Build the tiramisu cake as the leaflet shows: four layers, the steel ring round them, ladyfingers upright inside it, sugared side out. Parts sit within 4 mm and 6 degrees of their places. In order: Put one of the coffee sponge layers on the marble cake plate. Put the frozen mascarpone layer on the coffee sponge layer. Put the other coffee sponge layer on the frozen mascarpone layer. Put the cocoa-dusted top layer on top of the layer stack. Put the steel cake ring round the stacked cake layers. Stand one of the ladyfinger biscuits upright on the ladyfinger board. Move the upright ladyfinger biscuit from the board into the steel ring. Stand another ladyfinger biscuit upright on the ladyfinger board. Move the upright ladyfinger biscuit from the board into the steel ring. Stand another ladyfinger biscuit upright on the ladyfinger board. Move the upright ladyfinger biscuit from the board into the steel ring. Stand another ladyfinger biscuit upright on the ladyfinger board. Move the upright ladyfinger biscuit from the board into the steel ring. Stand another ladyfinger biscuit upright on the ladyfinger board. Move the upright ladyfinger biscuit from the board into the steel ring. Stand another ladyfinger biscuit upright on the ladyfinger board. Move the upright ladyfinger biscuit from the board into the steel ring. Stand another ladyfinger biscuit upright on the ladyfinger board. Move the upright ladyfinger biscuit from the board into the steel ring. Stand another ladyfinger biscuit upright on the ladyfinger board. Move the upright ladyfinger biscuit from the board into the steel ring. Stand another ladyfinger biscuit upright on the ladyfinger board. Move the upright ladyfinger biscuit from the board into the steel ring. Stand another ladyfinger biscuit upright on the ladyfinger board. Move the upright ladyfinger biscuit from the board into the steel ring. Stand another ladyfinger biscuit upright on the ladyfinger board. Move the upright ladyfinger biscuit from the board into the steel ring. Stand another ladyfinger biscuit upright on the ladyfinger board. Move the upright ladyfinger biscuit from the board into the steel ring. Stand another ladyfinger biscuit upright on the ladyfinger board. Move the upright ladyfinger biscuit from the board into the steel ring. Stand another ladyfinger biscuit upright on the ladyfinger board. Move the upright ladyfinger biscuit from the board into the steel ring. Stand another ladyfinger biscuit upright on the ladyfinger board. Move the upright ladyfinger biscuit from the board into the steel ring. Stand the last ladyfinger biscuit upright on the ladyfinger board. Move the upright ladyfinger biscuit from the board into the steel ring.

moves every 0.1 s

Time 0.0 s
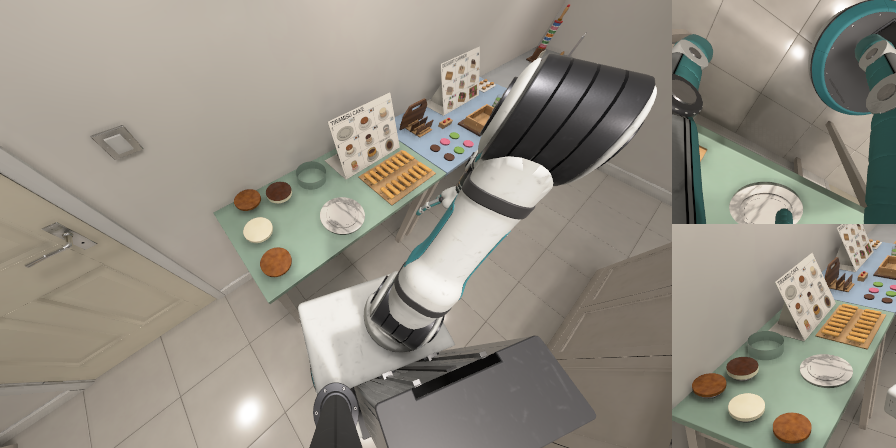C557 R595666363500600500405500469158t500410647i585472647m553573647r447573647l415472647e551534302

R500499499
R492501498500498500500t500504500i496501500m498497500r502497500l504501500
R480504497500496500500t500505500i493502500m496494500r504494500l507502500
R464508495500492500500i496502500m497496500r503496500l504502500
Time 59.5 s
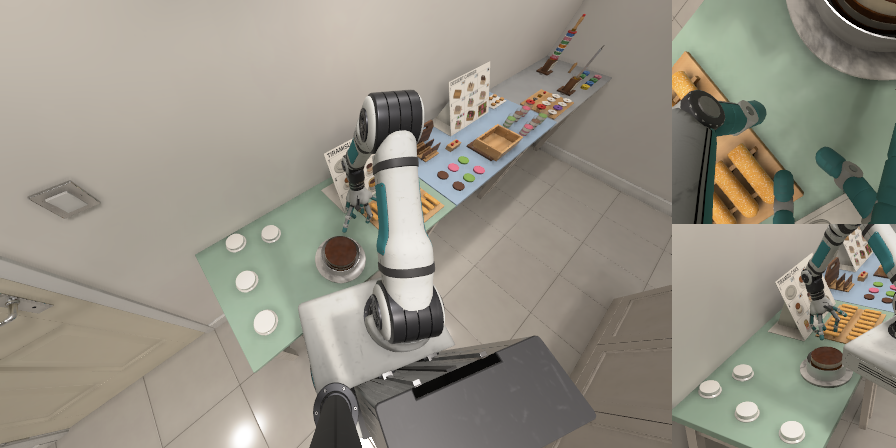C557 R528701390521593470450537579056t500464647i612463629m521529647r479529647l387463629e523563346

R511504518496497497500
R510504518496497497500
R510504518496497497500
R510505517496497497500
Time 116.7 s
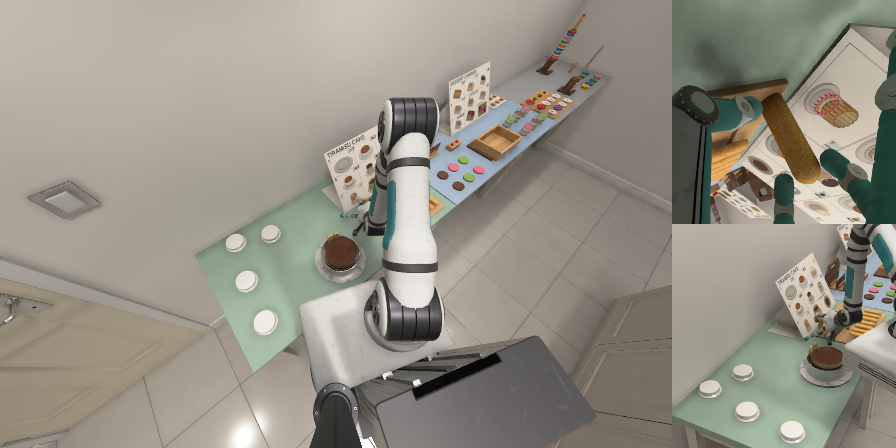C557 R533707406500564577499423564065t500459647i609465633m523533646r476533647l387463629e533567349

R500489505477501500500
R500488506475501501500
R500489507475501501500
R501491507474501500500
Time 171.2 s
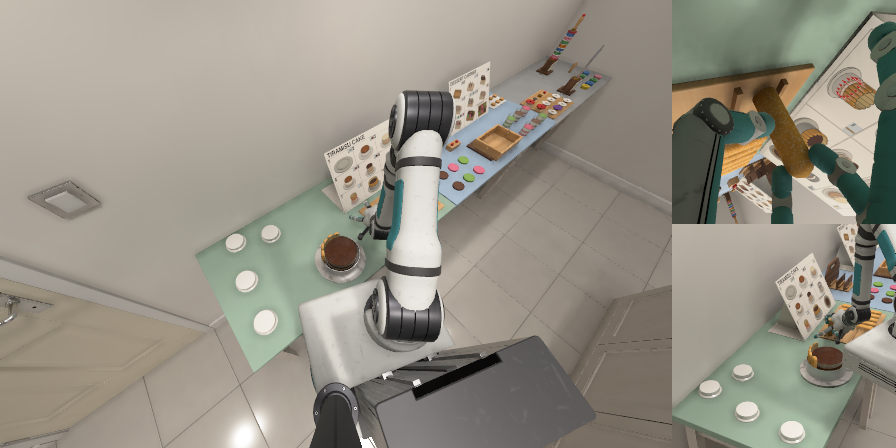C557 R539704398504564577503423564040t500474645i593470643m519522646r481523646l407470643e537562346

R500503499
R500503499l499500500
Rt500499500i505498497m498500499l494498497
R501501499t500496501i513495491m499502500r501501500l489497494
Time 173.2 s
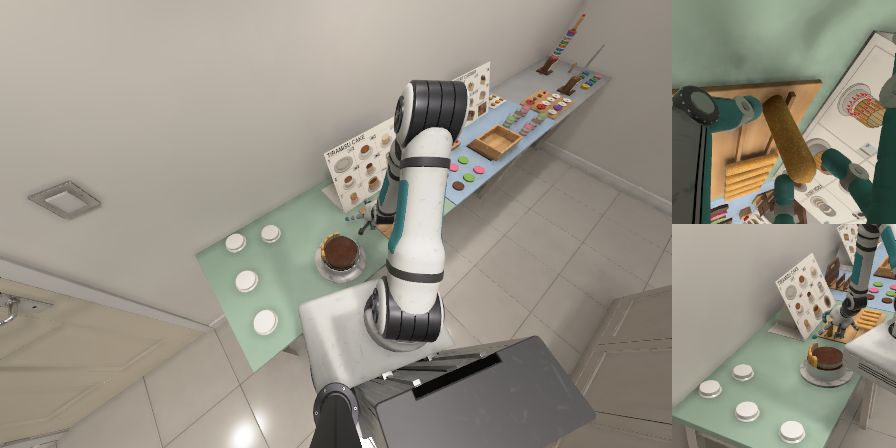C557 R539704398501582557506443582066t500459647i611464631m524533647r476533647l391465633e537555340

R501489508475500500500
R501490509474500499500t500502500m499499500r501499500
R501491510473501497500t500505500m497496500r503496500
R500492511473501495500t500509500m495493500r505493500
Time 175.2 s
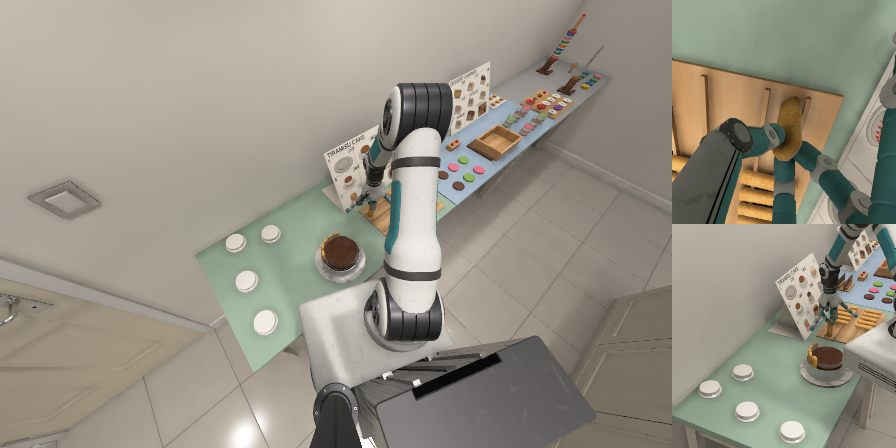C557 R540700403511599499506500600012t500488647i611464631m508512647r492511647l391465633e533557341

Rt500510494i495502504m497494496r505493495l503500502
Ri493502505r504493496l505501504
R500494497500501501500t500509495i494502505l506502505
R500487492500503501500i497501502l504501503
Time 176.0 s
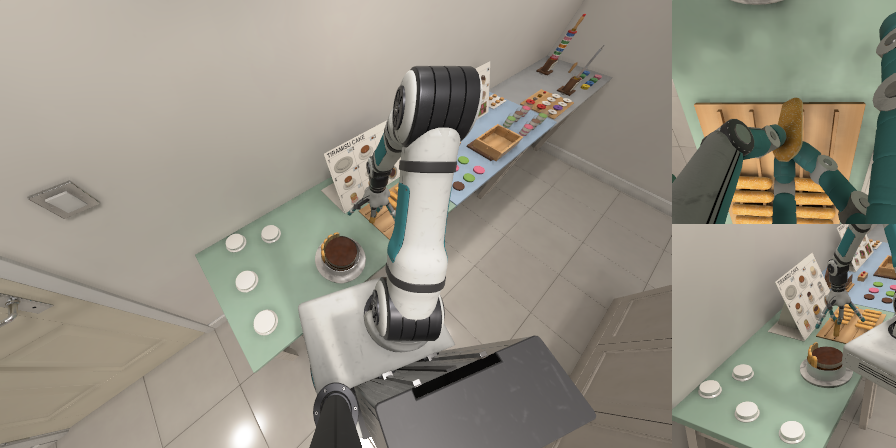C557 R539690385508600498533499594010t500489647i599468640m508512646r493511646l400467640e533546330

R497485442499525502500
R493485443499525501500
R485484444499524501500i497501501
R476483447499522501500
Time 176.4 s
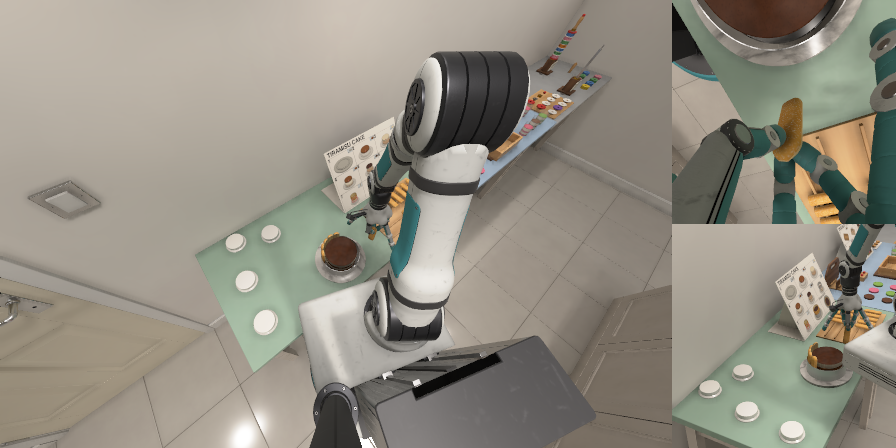C557 R534684361505600495565500576010t500489647i594469643m508512646r493511646l400468640e532536312

R465482453499518501500i497501501m498494497r503492496
R454482460498514501500i496502502
R446484468498509500500
R441485476498505500500
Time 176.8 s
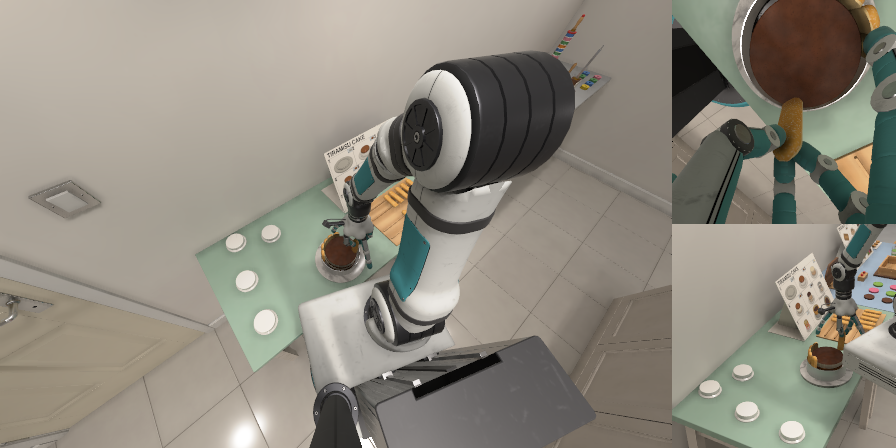C557 R513677345504600493578501563010t500488647i590471645m508512646r493511646l400468640e528530296

R438490480498503500500
R438497482497503500500
R451507486498503501500
R471517492
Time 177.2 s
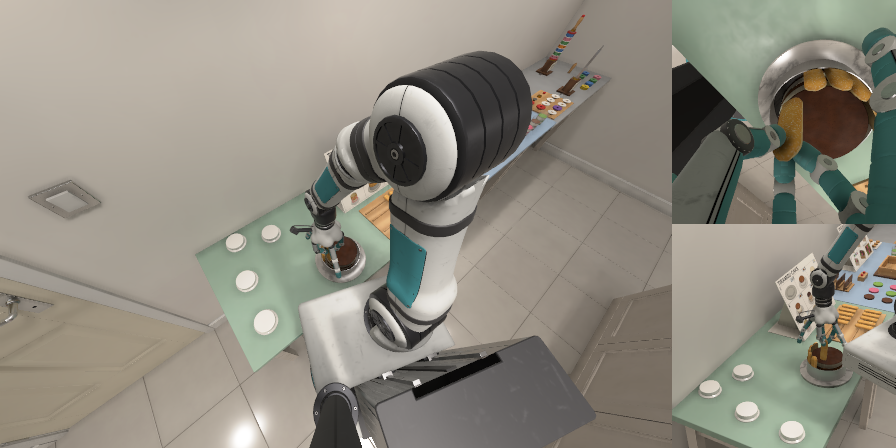C557 R491677338505599491581501559010t500488647i590471645m508512646r493511646l400468640e521531295

R487515497499500501500
R496507500499500501500
Ri499500500r502492496
R501499499
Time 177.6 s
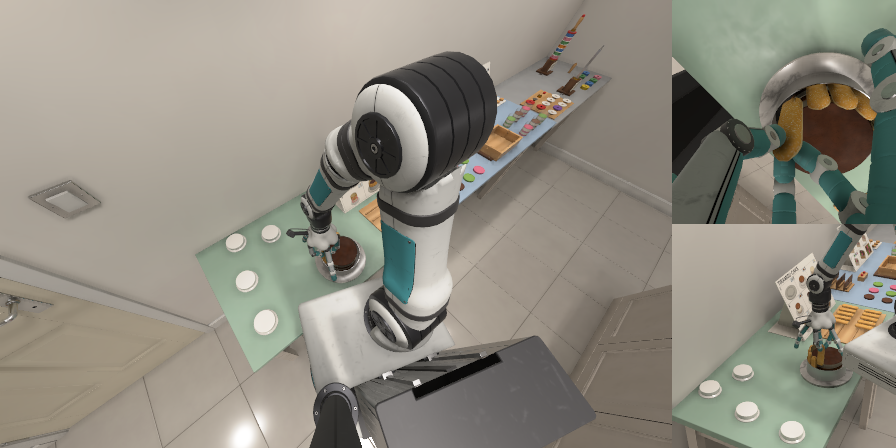C557 R488681337505599490581502559010t500488647i589471645m508512646r492511646l400468640e517532299

hold
R501501500500498500500
R502503502499495500500
R503506503499495500500
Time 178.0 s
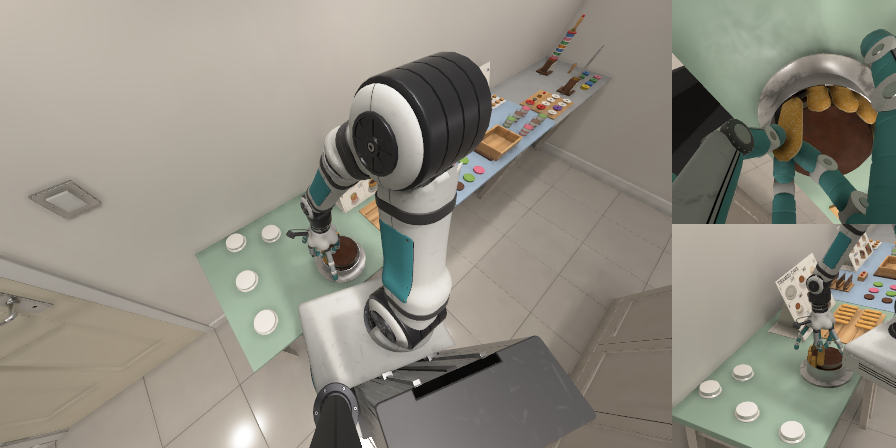C557 R489682338505599490578503562010t500488647i589471645m508512646r492511646l400468640e517533300

R504509502
R503512501t500510494m499494497r502492496
R502514500
R501515501500500501500
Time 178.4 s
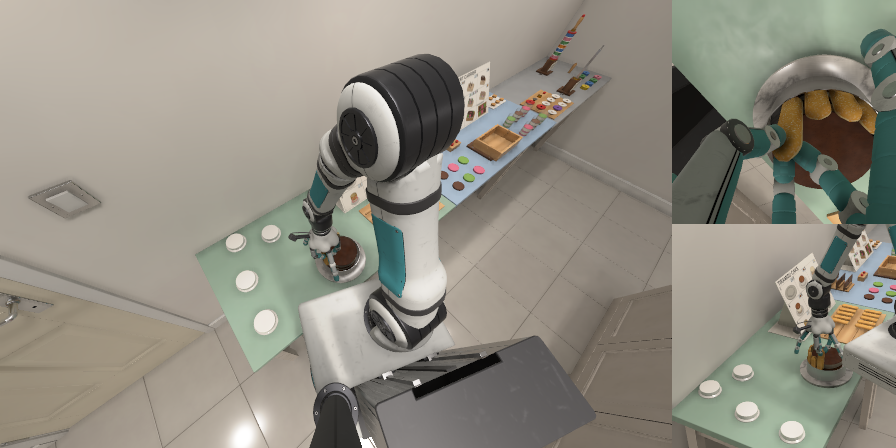C557 R489687338505599489577503563010t500489646i589471645m508512646r492511646l400468640e514535305

R502516500499500502500
R502516500
R500516500
R500513500
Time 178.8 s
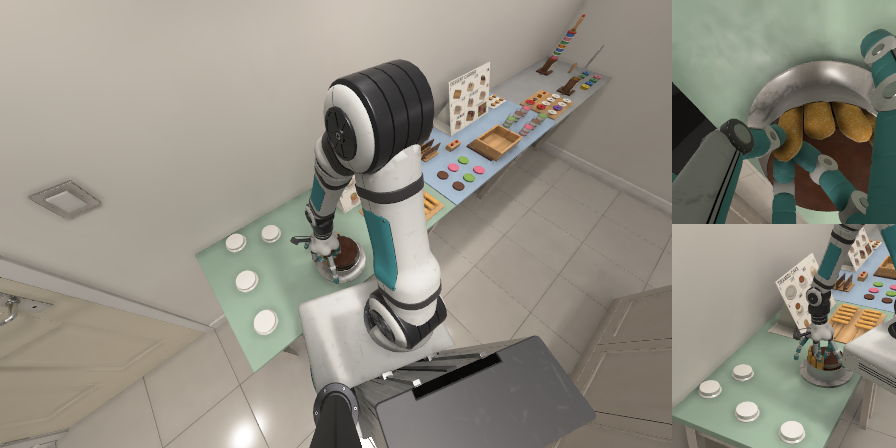C557 R489695339504599488577504563010t500489646i589471645m508512646r492511646l400468640e510539311

R500510500501500500500
R501507500501500499500
R501504500t500509495m500494498r501493497
R501502499t500504498m500497499r501497499
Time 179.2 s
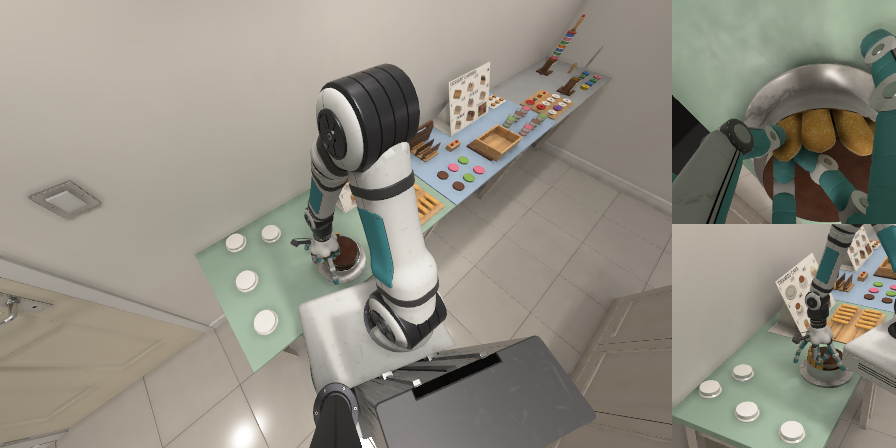C557 R489698339505599489578503563011t500489646i589471645m509512646r492511647l400468640e508541314

Rt500499500m500501500r500501500
hold
Rm501501500r499501500
Rt500500499
Rt500498500i502499499m502502500r498501500l499500499
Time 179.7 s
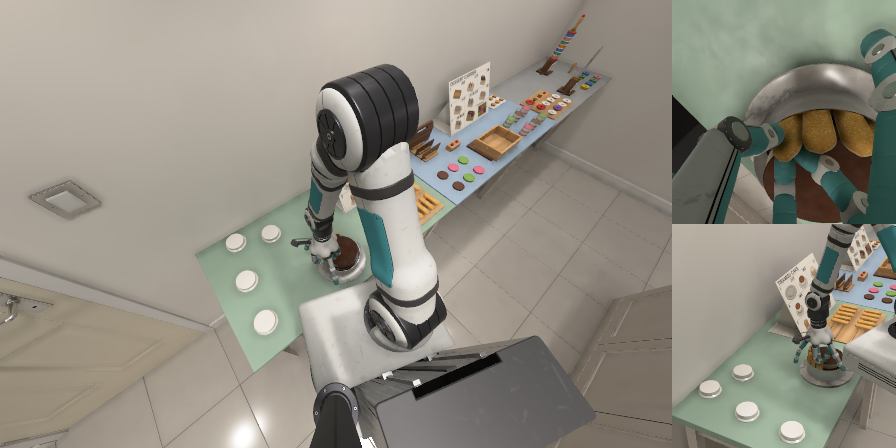C557 R489698339505599489578503563014t500487646i589471645m509513646r492513647l400468640e507541314

Rt500492500i506498497m504505500r496504500l497499498
Rt500492500i514495492l492497494
Rt500495500i516495490m502503500l493497494
Rt500499500i515495490m501500500
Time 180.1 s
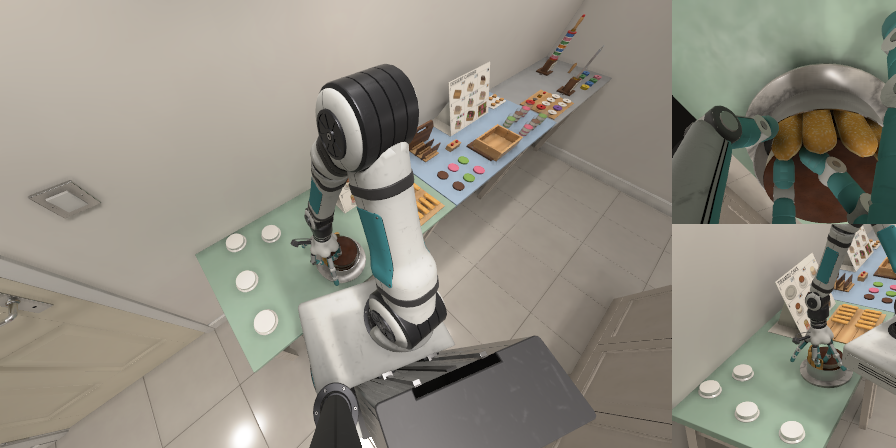C557 R489698339505599489578503563026t500479647i603466637m512518646r488516647l396466637e507541314

Ri511497492m500499500l496499497
Ri506498495
Ri503499497
Rl493497493
Ri503499497l496498496
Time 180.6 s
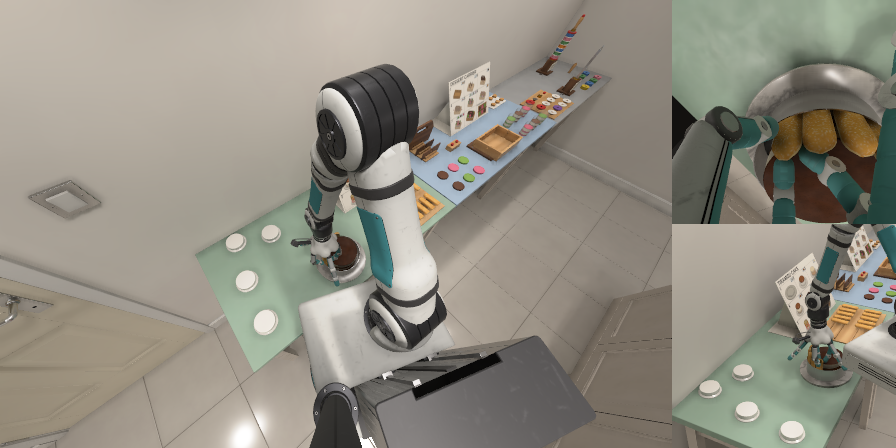C557 R489698339505599489578503563026t500479647i611464631m512517646r488516647l392465633e507541314

Rl496499496
Rl497499498
R503499499
Rl496499496
Rl497499497
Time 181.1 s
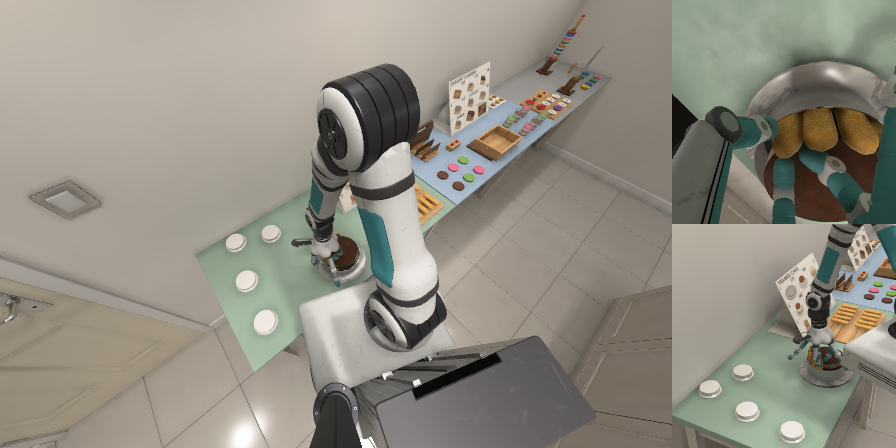C557 R490698339505599489578503563026t500479647i612464630m512517646r488516647l389464631e508541314

hold
hold
R501488500
R501475500
R501470499
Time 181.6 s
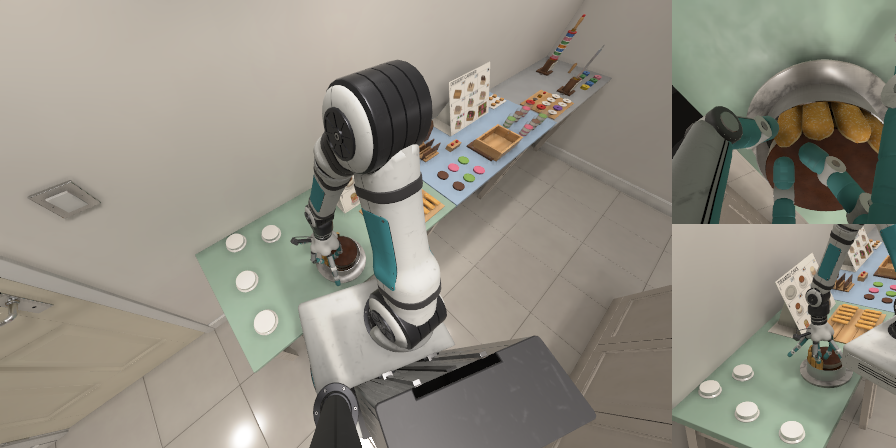C557 R490693339505599489577503563026t500479647i612464630m512517646r488516647l388463629e511538310

R501473499
R501483499
hold
hold
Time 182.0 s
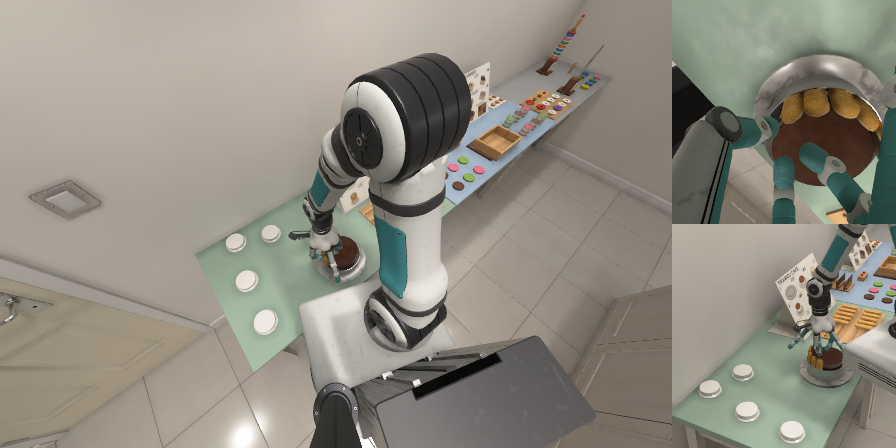C557 R489685339505599490577503563026t500479647i612464630m512517646r488516647l388463629e515534304

hold
hold
B501496500
B502490500
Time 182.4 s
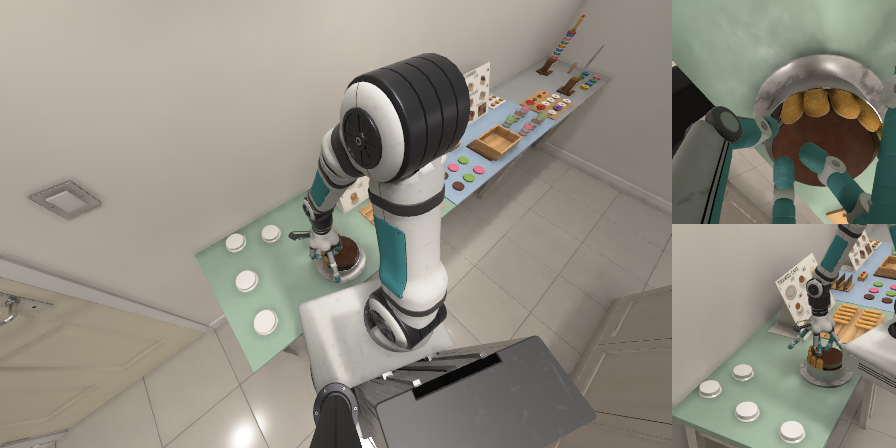C557 R490685339505599489577503563026t500479647i612464630m512517646r488516647l388463629e515534304

B503482500
B505475500
B506468500
B507461500
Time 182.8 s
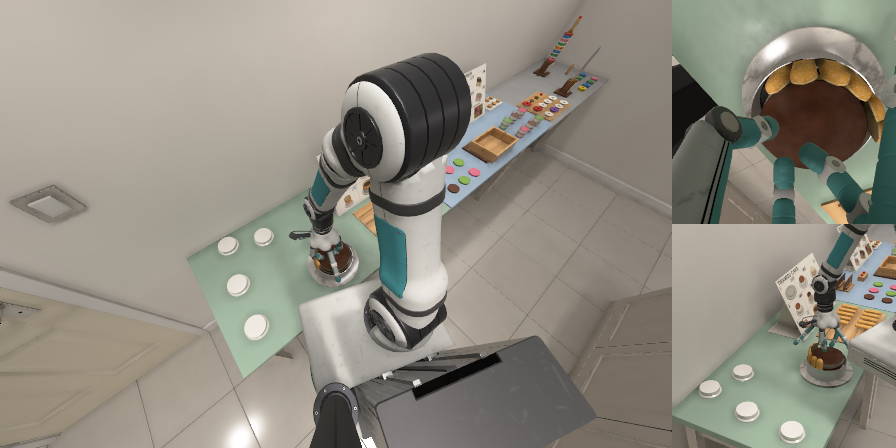C557 R490685339505599489578503563026t500479647i612464630m512517646r488516647l388463629e515534304

B508455500
B510450501
B511445501
B511441500
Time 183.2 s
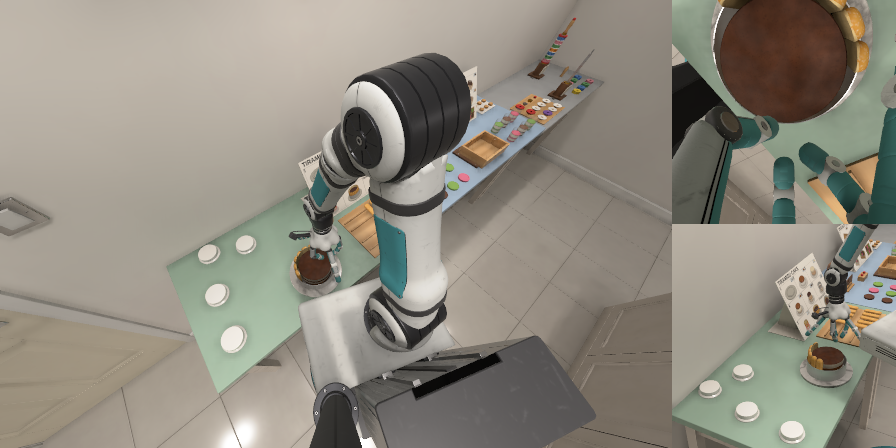C557 R490685339505599489578503563026t500479647i612464630m512517646r488516647l388463629e515534304

B511437500
B512434500
B513431501
B514430501
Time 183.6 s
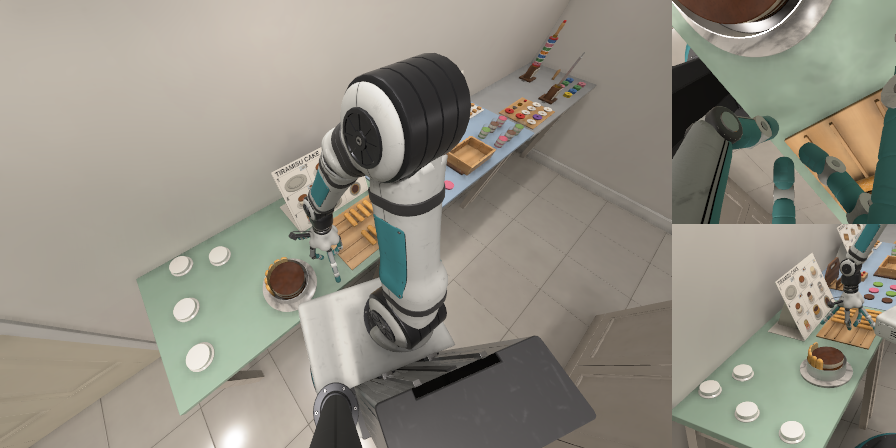C557 R490685339505599489578503563026t500479647i612464630m512517646r488516647l388463629e515534304

B514429500
B513430500
R501499500 B513431500
B513432500
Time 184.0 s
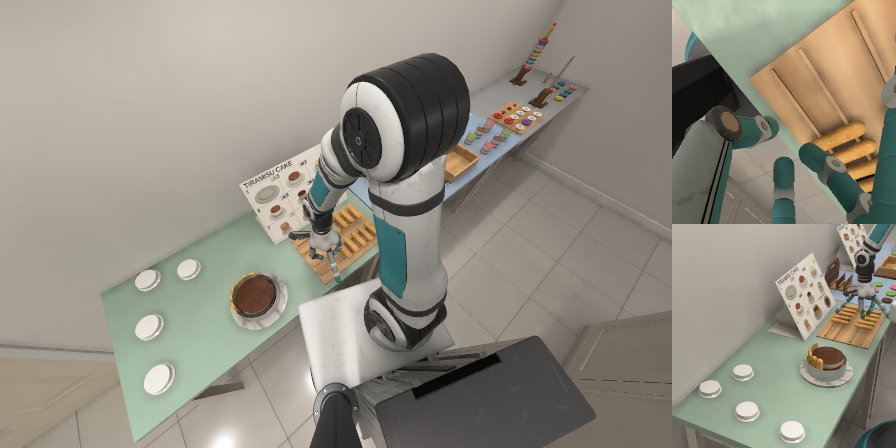C557 R489685339505599489578503563026t500479647i612464630m512517646r488516647l388463629e514534304

B512434501
B511438501
B511442500
B510446500
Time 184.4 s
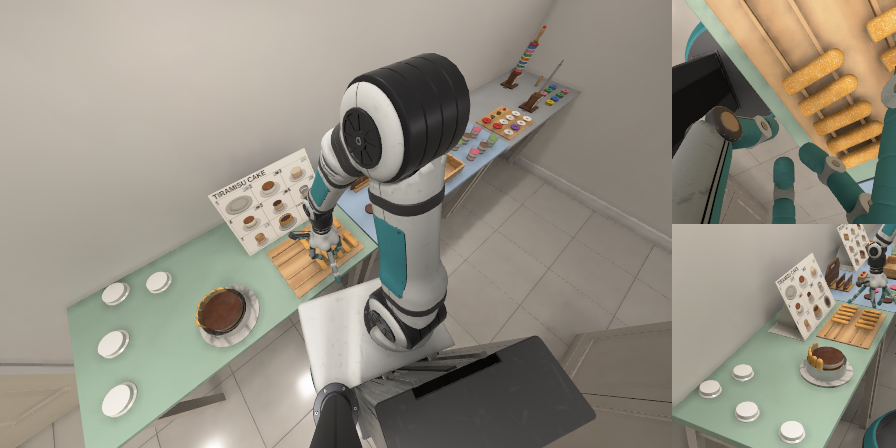C557 R489685339505599489577503563026t500479647i612464630m512517646r488516647l388463629e514534304

B509451500
B508457500
B507464500
B506471500
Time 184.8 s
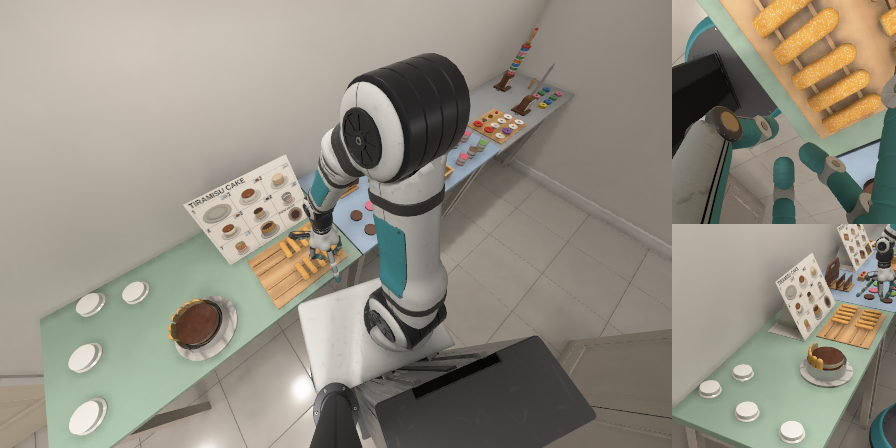C557 R489685339505599489577503563026t500479647i612464630m512517646r488516647l388463629e514535304

B504477500
B503484501
B501492501
hold
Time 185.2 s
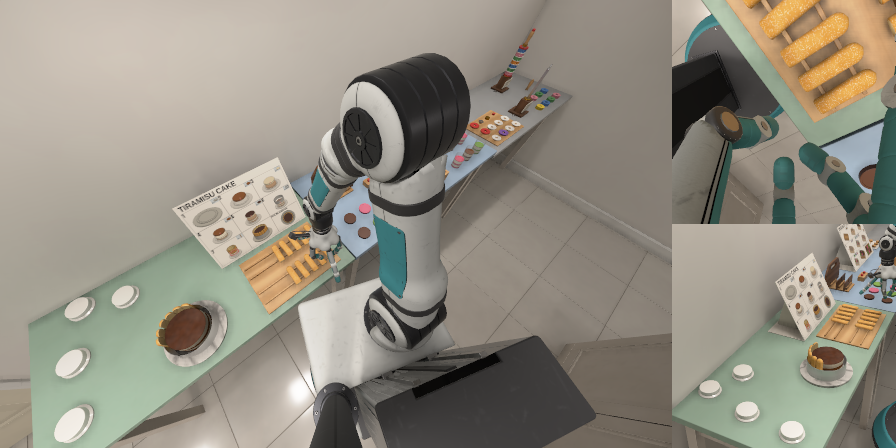C557 R489685339505599489577503563026t500479647i612464630m512517646r488516647l388463629e514535303

hold
hold
hold
hold
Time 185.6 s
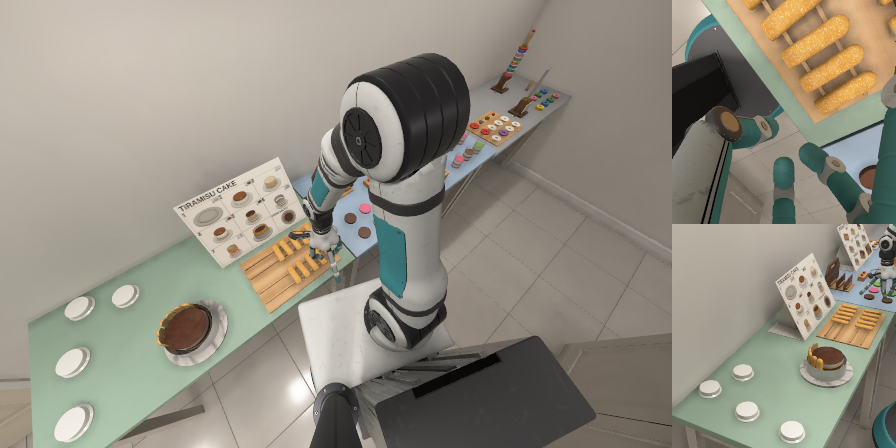C557 R489685339505599489578503563026t500479647i612464630m512517646r488516647l388463629e515534304

R493503501498493500500t500496500m502503501r498503500
R483506503496484500500t500493500m504506501r496506500
R471511507493475500500t500490500m506508500r494508500
R463514510490468500500t500489500m506509500r493509500
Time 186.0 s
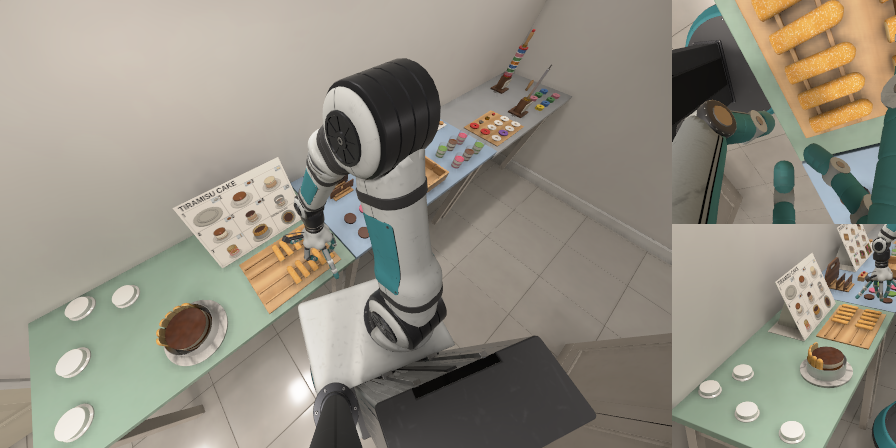C557 R482688340508599485562507578038t500473647i612464630m516521647r485521647l388463629e508538309

R459516512489465500500t500491500m505508500r494508500
R457515513488465501500t500495500
R457515514487466502500
R458515515486467503500m501501500
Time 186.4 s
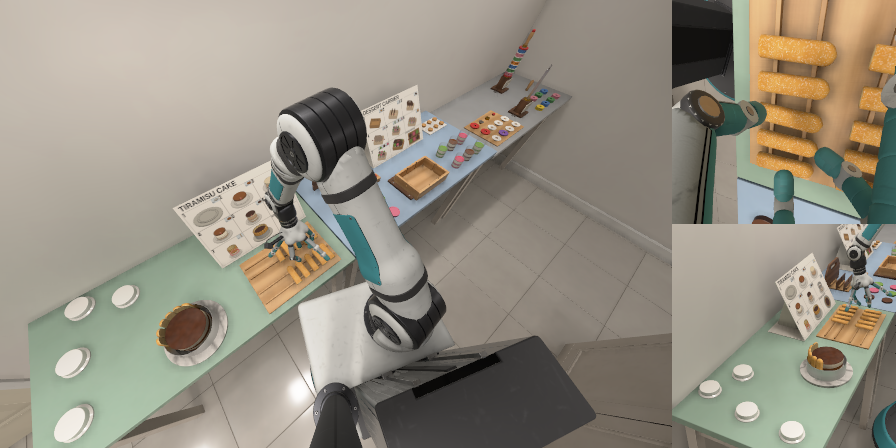C557 R466694345518595475520521596055t500464647i612464630m520529647r479528647l388463629e492552320

R458516516486468504500
R457516517485470505500
R457515518484471505500
R459514519485472506500
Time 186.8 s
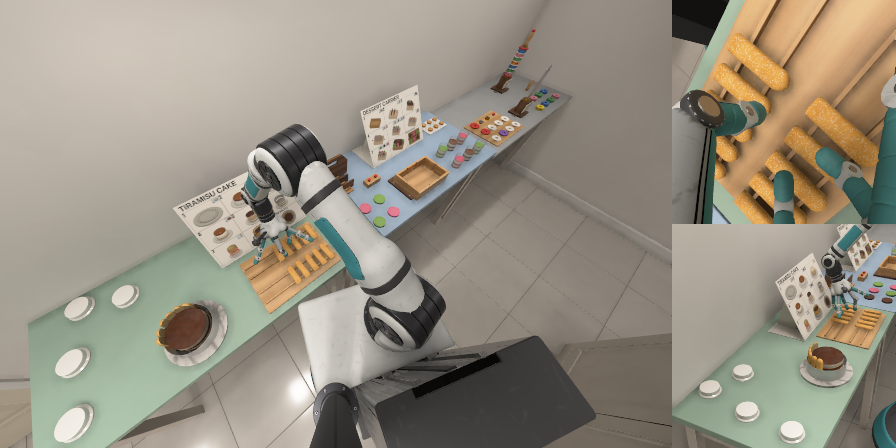C557 R445702353528588463469545584056t500464647i612464630m521529647r479529647l388463629e478571329

R468512515488478505500
R478508510491485504500
R489503505495493503500
hold
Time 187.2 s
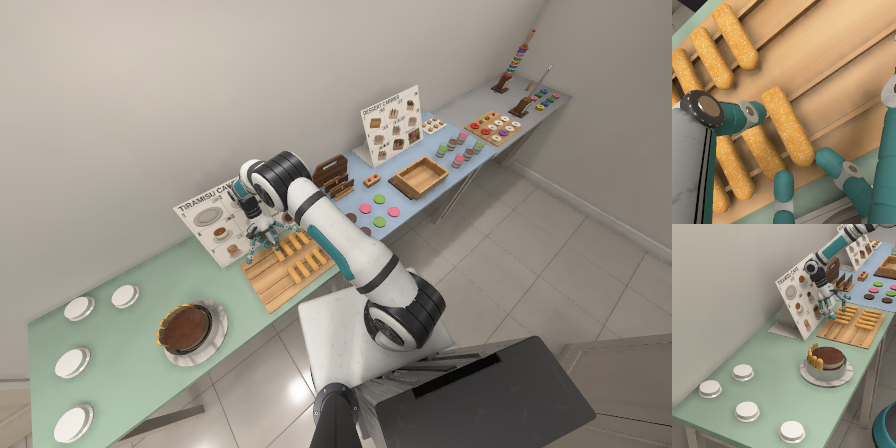C557 R435706358533584458448554566056t500464647i612464630m521529647r479529647l388463629e472586332

hold
R501499500501500500500
hold
hold
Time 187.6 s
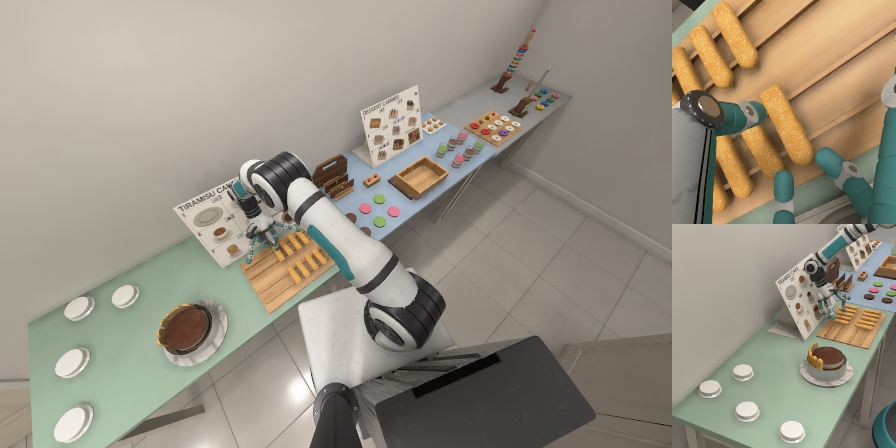C557 R434706358533585458447553566056t500464647i612464630m521529647r479529647l388463629e472586332

R504505495500503500500
R506510491500506500500
R504510492
R501507496
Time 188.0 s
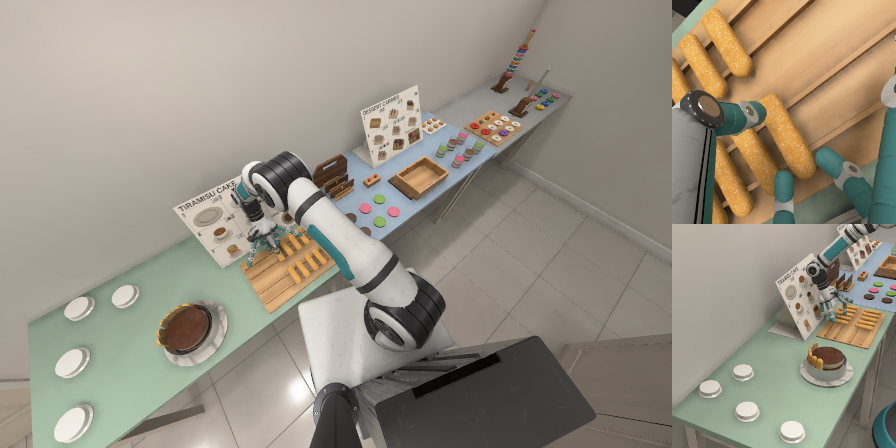C557 R435709356531585457451553569056t500464647i612464630m521529647r479529647l388463629e472587332

R500505497
R500503499
R500502500
R501502500
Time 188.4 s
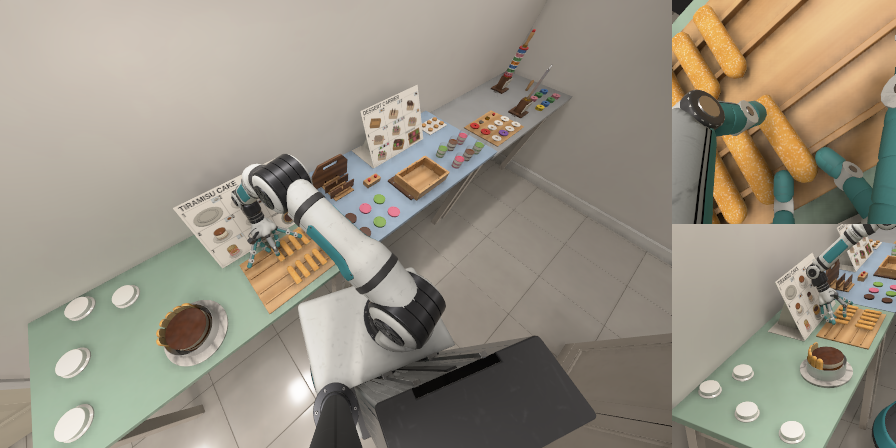C557 R435711355531585457451553569056t500464647i612464630m521529647r479529647l388463629e471588333

R501501499
R501501499
hold
Rr500503501
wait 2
R503501498500496501500r500504501
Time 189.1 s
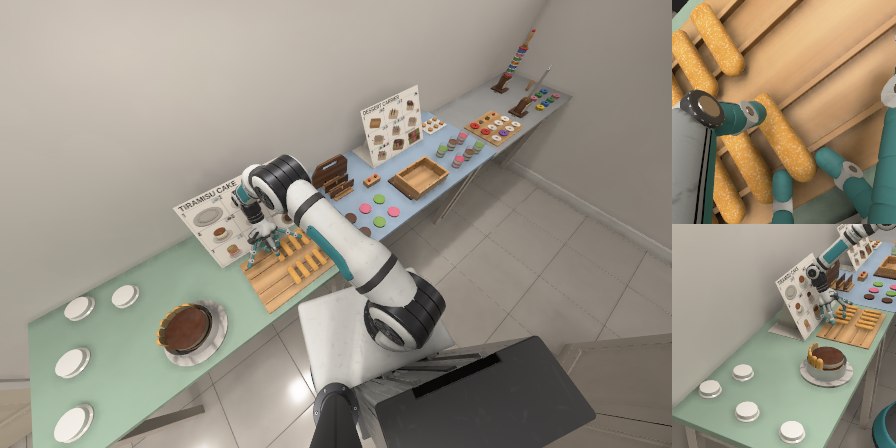C557 R435712356531585457451553569055t500464647i612464630m521529647r479527646l388463629e471589333

R505501499500492501500t500502500i501500499m499498500r501502501
R504502499499494501500r501501501
R502502499499498500500t500505499i499500501m497495499r502498500l503501503
R501501500t500504498i496501503m497495498l506502505
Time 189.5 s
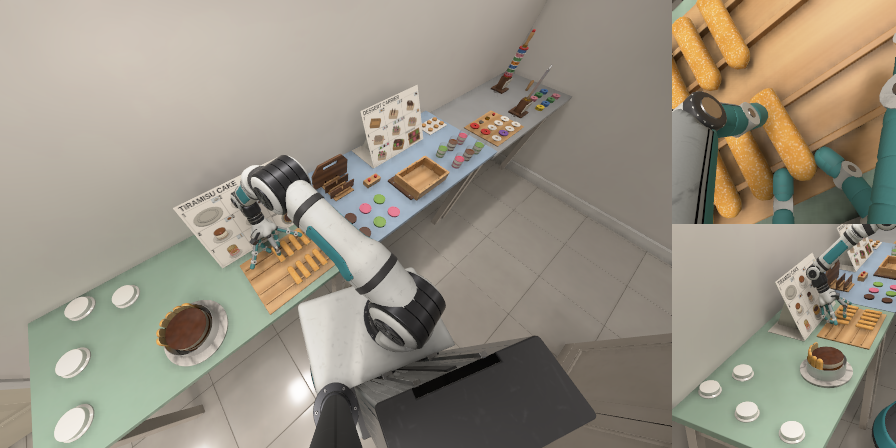C557 R436712356533585459446553565051t500467646i611464631m520528647r480526646l388464630e471589332

R500501500t500504499i495501504r502499500l506502505
R500501500t500503499i495502504m497496499r502499500l506502505
Ri494502505m497497499l506502505
Rt500502499i494502505m497497499r503499499l506502505
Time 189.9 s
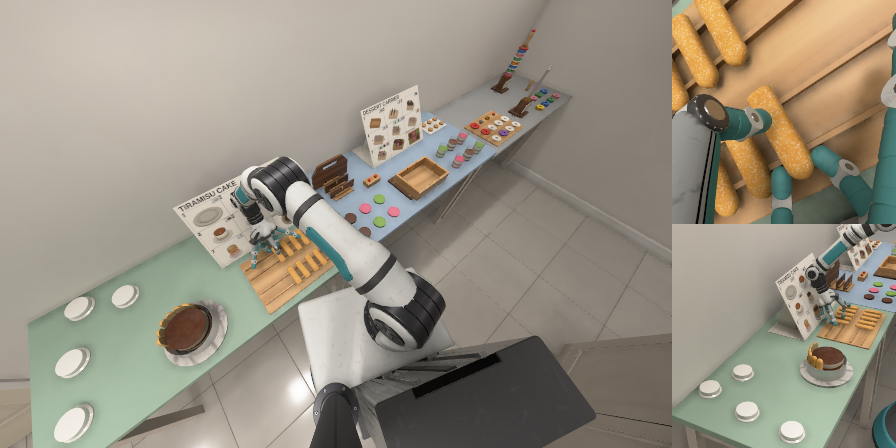C557 R435713356533585459446553565045t500471645i605466636m519525646r481523645l395466636e470590332

R501498499t500502500i494502504r503500500l506502504
R501492499500499501500i498501501
R501485497502499503500
R498483491509497509500t500501500i497501502m497497499r503499499l504501502
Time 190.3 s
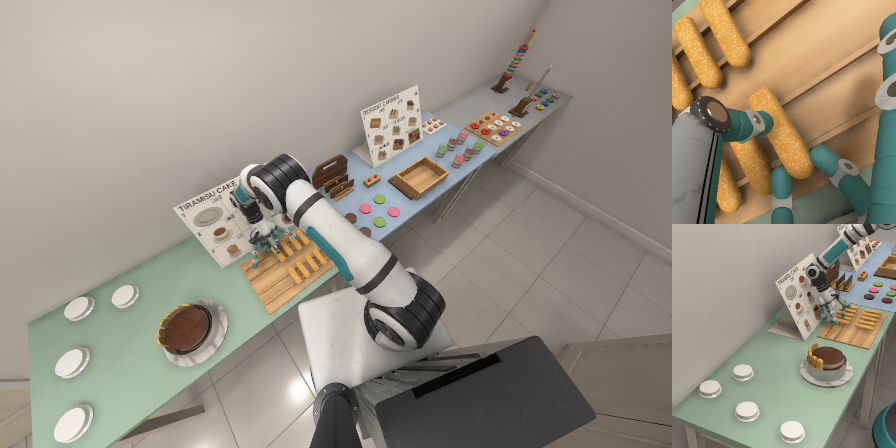C557 R435710356532586460444551565043t500473645i600468639m519524646r481523646l401468640e471586331

R496484484515495515500t500501500i495501503r503498499l504501502
R495485480519494519500m496498499l504501502
R494488479521493522500t500501500
R493490480521492524500i498501501l502501501
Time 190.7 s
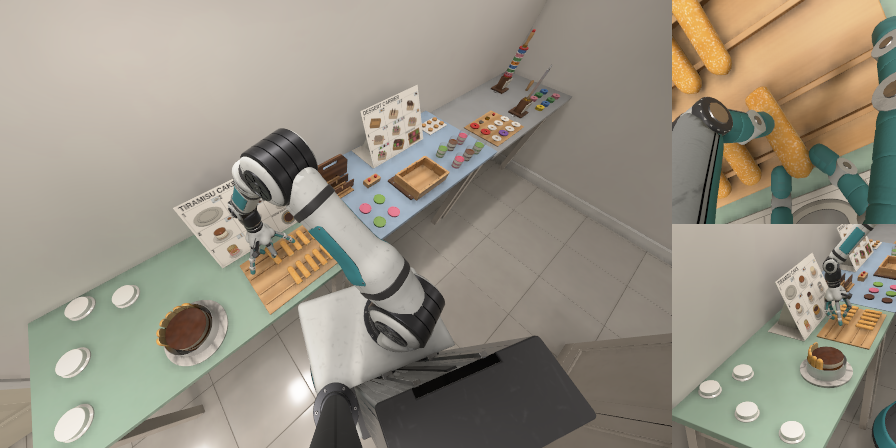C557 R432705349509599487429516569040t500474645i596469642m519522645r481522645l406469642e477563319

R492492481521492524500i498501501
R492493481520492524500
R492494482519492524500i499500501
R492495484518492524500
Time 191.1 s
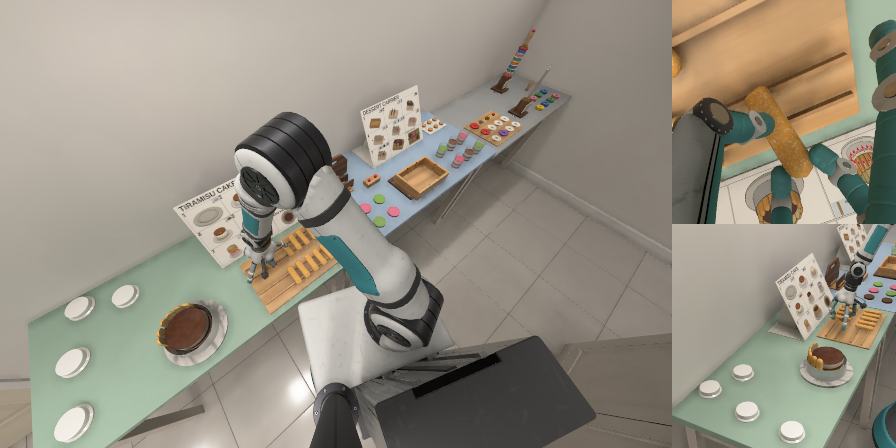C557 R427702342474595516424470557040t500474645i594469643m518522645r481522645l407470643e482551308

R491496484517493524500
R490497485516493524500i501500499
R489499486515493524500
R489502487514493523500i501500499
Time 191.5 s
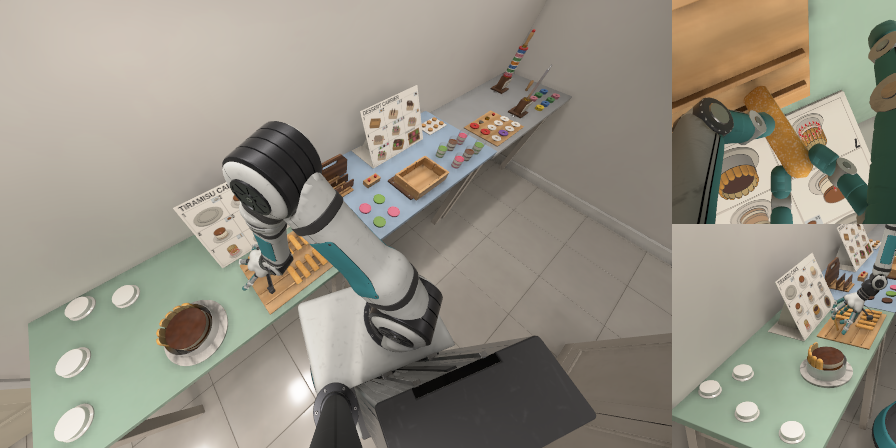C557 R421701336441574532436433538040t500474645i594469643m518522645r481522645l407470643e477555306

R491505489511495520500i499500500
R494508492508496515500
R497507496505498509500
hold
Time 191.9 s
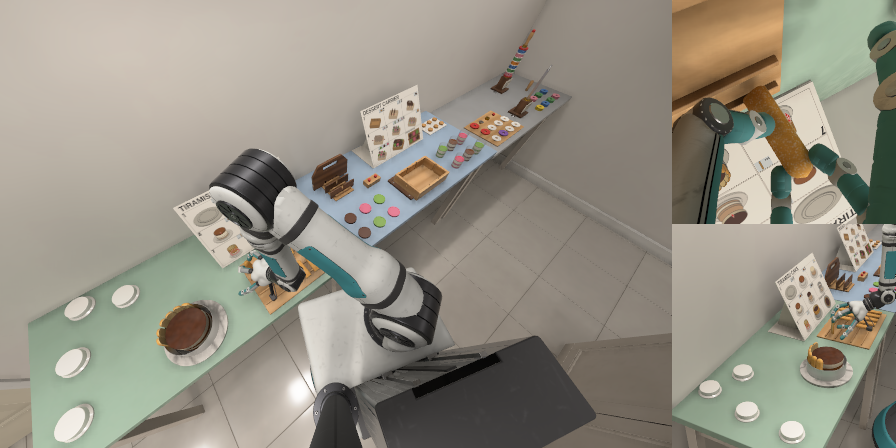C557 R418703333425555537451417525040t500474645i593469643m518522645r481522645l407470643e468566308

hold
hold
R501500499
hold
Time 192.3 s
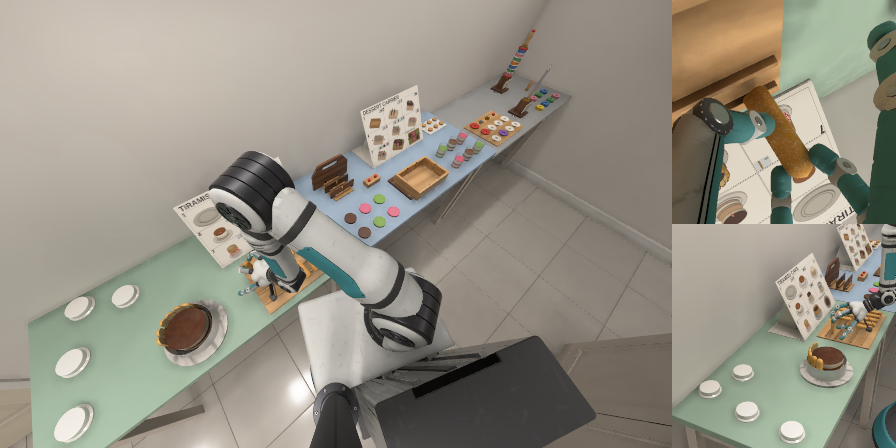C557 R417703333425555537451416524040t500474645i593469643m518522645r481522645l407470643e467567308

R500501499499500503500
R498502499498501505500
R499504500499501505500
R500505500
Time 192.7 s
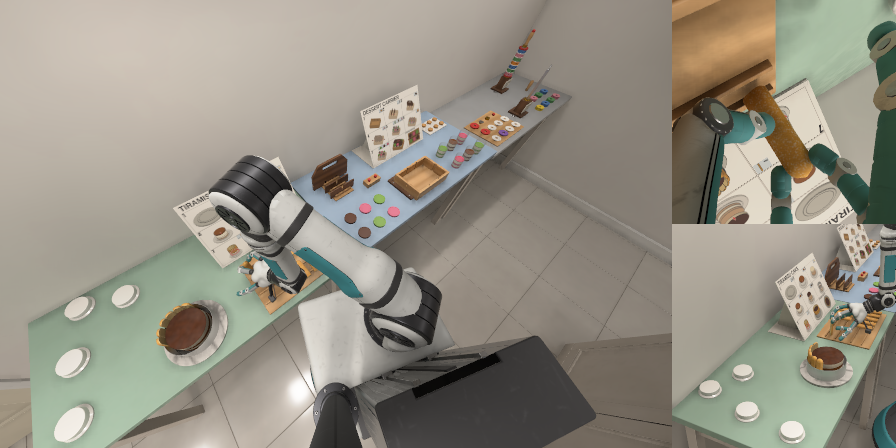C557 R416704333422551537456414526040t500474645i593469643m518522645r481522645l407470643e465570310

R501505499
R501502499
R502501499t500499500i504499498m497500500r503500500l496499498
R502501500t500496501i511497493m499502500r502502500l488496493
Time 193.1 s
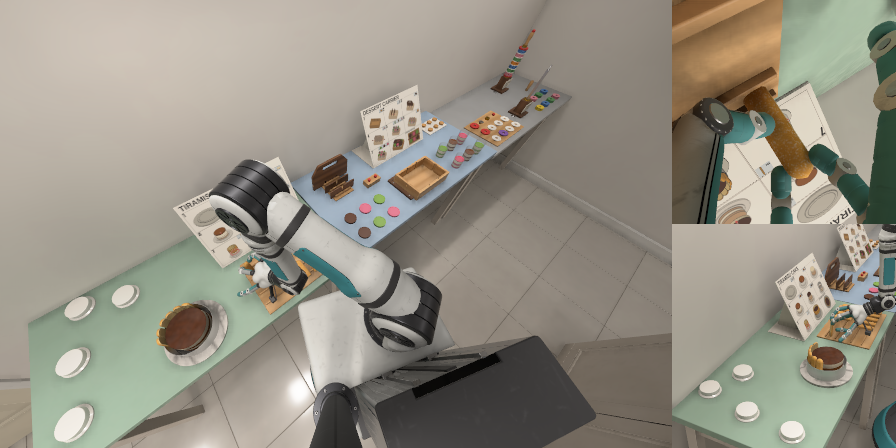C557 R416706333422550537456414526041t500474645i594469643m518523646r481523646l406470643e464572310

R502502499t500491502i513496492m502505501r499505501l485495490
R502502499t500495502i512496491m500503501r501502501l487496490
R502502499t500494501i510497492m502504501r499504501l491497492
R502502499t500494500i507498494m503505500r497506500
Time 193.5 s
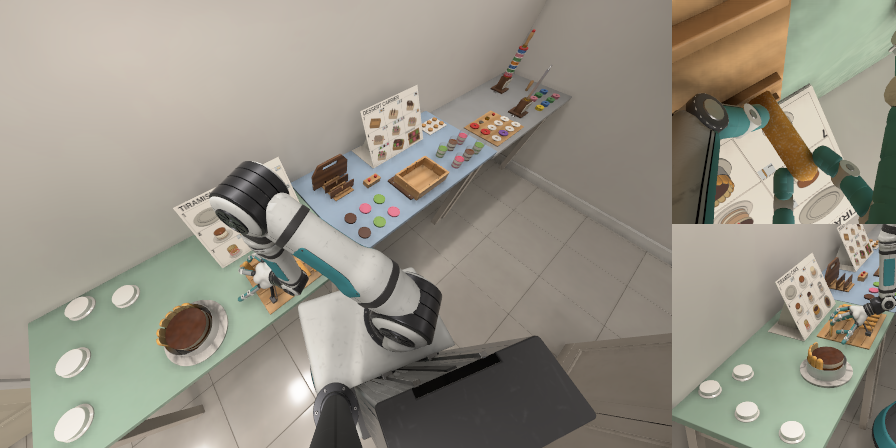C557 R417707332422551537456414526051t500467647i609465633m520527647r480527647l390464632e464573311

R503502498t500495500
R503501498r498503500
R502500499
Rr500499500
